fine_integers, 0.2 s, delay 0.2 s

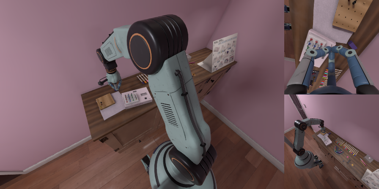R 515 87 148, 1 0 -100, 98 -21 1, 1, tips 0 -8 146, 7 4 146, -8 4 146. Base. Head -31 52. Camera 36 171 645, 53 -32 -78, -52 -85 0
51503,8669,14789,24420,19686,106,66,0,-828,14581,674,411,14566,-764,440,14571,0,0,0,-5483,8994

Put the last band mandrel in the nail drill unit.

47241,-225,14805,28730,12598,7,0,0,-152,14221,-216,-133,14040,119,-93,14032,-12,-12,-1,-5476,8997
